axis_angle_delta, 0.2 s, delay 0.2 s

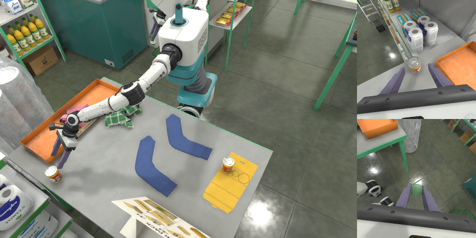R 396 -249 154, 37 30 -88, 63 -78 0, 35. L 412 831 115, 35 56 -75, 85 -53 0, 80. Base. Camera -423 1201 1172, 26 -59 -76, -93 -36 -4

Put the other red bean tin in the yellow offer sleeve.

right position: 0.0 0.0 0.0; rotation: -0.21 0.86 0.47 0.1; gripper: 0.0
left position: 0.3 0.6 -0.7; rotation: 0.95 0.08 0.30 0.1
base: 0.0 0.0 0.0
